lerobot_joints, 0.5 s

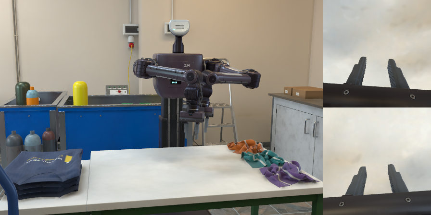R joints 93 9 -100 59 -83 4 -8, 589 -63 954, 4 -2 -100, -53 -85 0, 39. L joints 78 29 -83 110 -81 -22 134, 457 25 953, 26 -16 -95, 53 85 0, 39. Torso joints 757. Base. Camera 2126 -516 1349, -97 19 -16, 19 98 0
{"right_j1.pos": 92.7, "right_j2.pos": 9.3, "right_j3.pos": -99.7, "right_j4.pos": 59.1, "right_j5.pos": -82.8, "right_j6.pos": 4.1, "right_j7.pos": -7.6, "right_grip.pos": 35, "left_j1.pos": 78.5, "left_j2.pos": 29.3, "left_j3.pos": -83.2, "left_j4.pos": 109.6, "left_j5.pos": -81.5, "left_j6.pos": -22.3, "left_j7.pos": 134.4, "left_grip.pos": 35, "t1.pos": 757.0, "forward.pos": 0.0, "left.pos": 0.0, "turn_left.pos": 0.0}

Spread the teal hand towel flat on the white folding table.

{"right_j1.pos": 92.7, "right_j2.pos": 9.1, "right_j3.pos": -99.7, "right_j4.pos": 59.1, "right_j5.pos": -82.8, "right_j6.pos": 4.1, "right_j7.pos": -7.6, "right_grip.pos": 35, "left_j1.pos": 78.4, "left_j2.pos": 29.4, "left_j3.pos": -83.2, "left_j4.pos": 109.7, "left_j5.pos": -81.4, "left_j6.pos": -22.3, "left_j7.pos": 134.4, "left_grip.pos": 35, "t1.pos": 757.0, "forward.pos": 43.8, "left.pos": -17.2, "turn_left.pos": 13.1}
